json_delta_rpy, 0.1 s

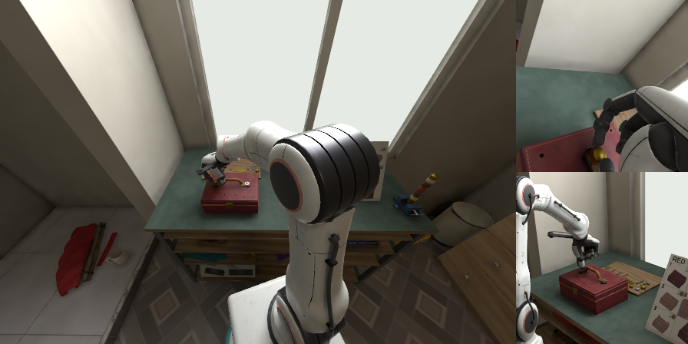R 628 151 124, 2 1 -100, 93 37 3, 0, tips 13 50 155, 37 80 158, 9 63 99, -14 59 88, -31 58 79. Base. Camera 20 132 709, 70 -22 -67, -30 -95 0

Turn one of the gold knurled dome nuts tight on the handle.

{"arm": {"thumb": {"thumb_x": 1.9, "thumb_y": -0.7, "thumb_z": 0.0}, "index": {"index_x": -1.4, "index_y": 0.7, "index_z": 0.1}}}
